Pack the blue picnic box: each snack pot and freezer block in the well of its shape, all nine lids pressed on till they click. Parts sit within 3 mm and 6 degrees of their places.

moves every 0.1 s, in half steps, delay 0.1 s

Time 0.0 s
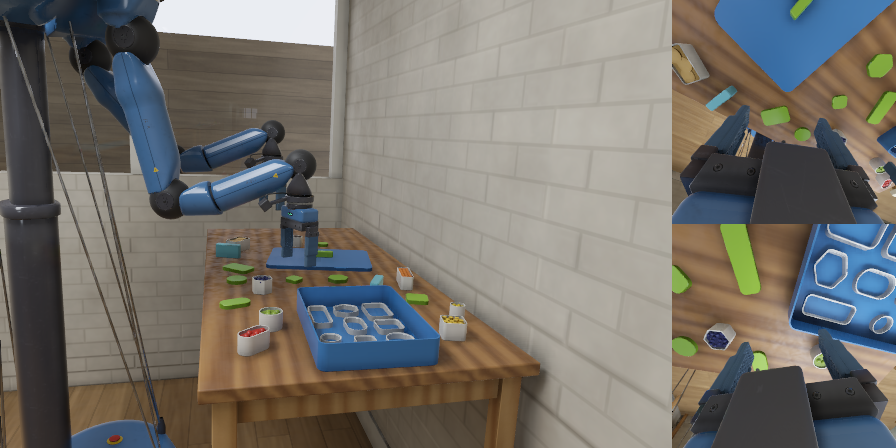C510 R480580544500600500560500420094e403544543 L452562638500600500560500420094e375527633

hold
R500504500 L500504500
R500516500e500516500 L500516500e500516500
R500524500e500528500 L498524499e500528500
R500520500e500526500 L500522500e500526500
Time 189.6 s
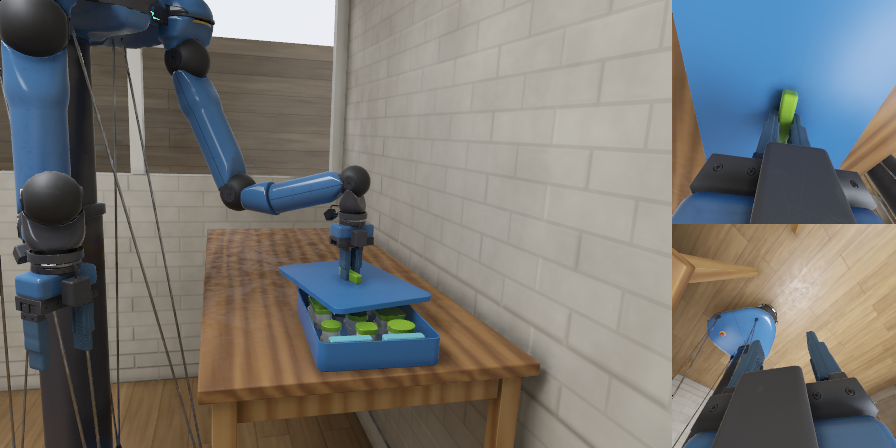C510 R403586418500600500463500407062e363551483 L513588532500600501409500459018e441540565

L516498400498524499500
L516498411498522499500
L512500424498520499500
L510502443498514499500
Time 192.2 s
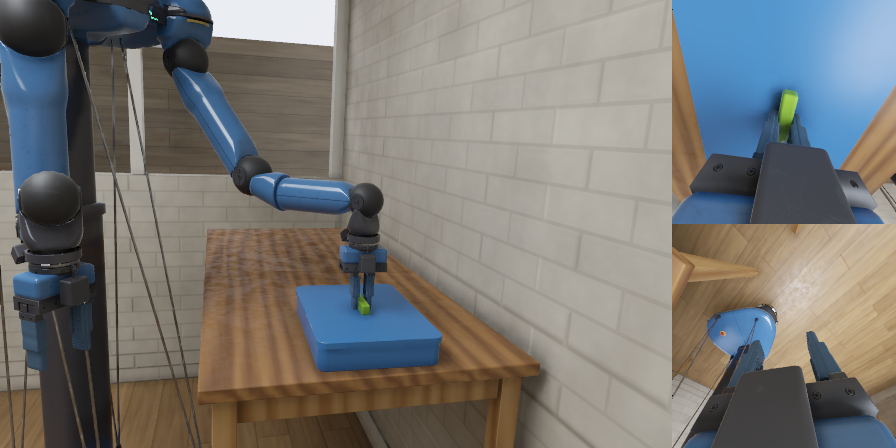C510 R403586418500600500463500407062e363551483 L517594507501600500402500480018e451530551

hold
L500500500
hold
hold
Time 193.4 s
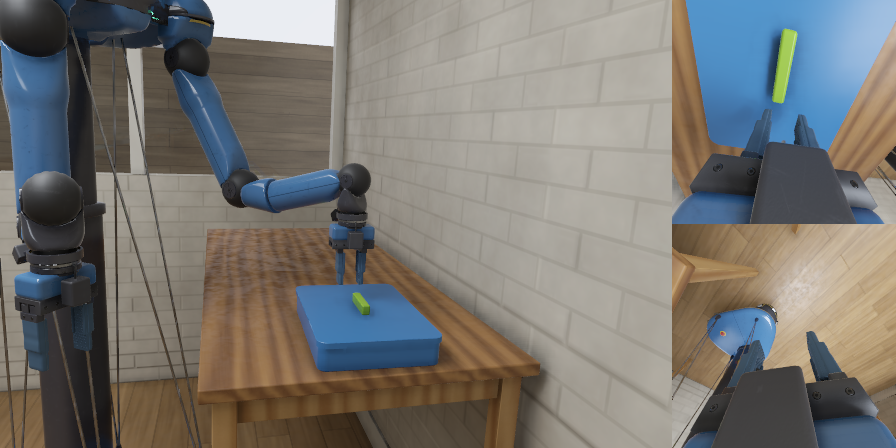C510 R403586418500600500463500407062e363551483 L509585526501600499402501480035e439541564

L464500585502500501540
L469502574502500501533
L475502561
L482500545
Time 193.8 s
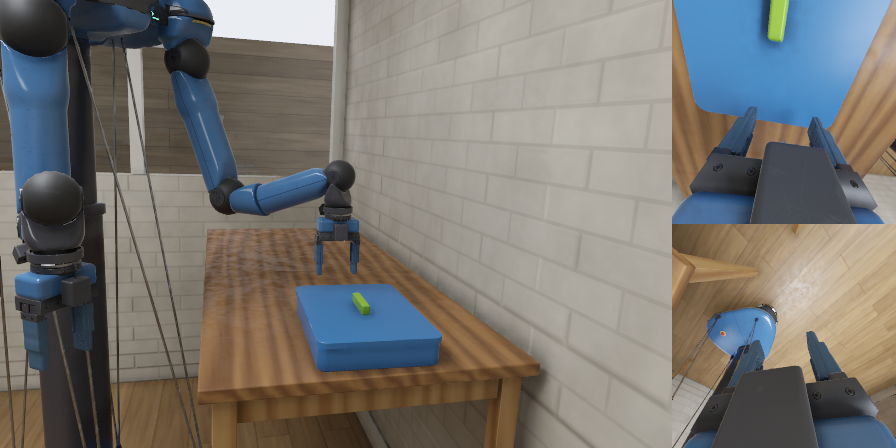C510 R403586418500600500463500407062e363551483 L502585542501600500402501480075e430546572

L487500529
L493500515
L498500504
hold
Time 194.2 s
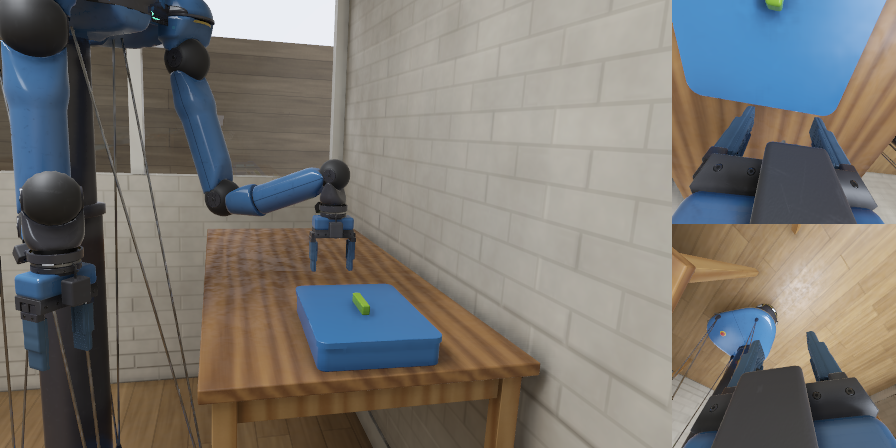C510 R403586418500600500463500407062e363551483 L500585546500600500402500480080e428547574

hold
hold
hold
hold
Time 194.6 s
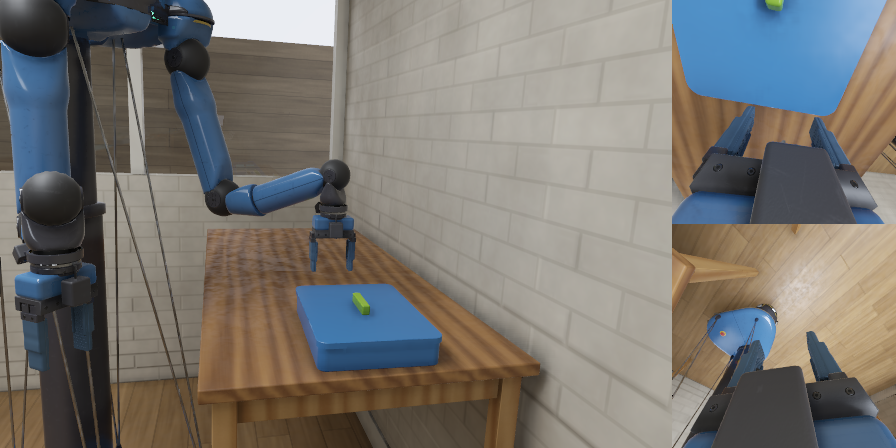C510 R403586418500600500463500407062e363551483 L500585546500600500402500480080e428547574

hold
hold
hold
hold
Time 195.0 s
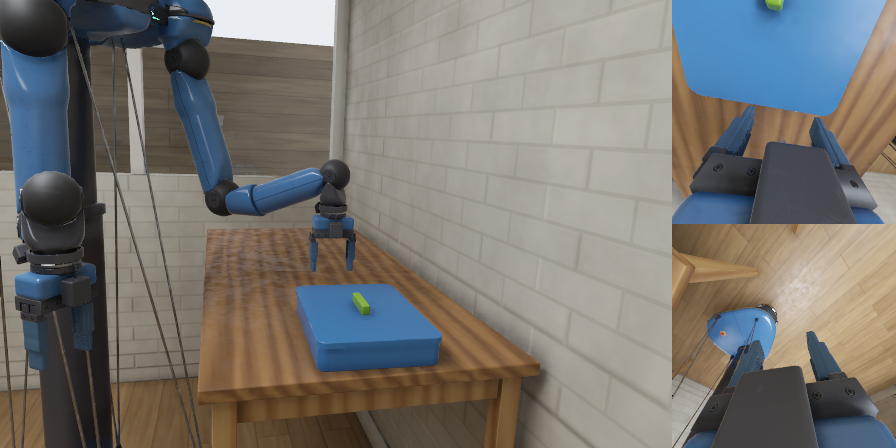C510 R403586418500600500463500407062e363551483 L500585546500600500402500480080e428547574

done
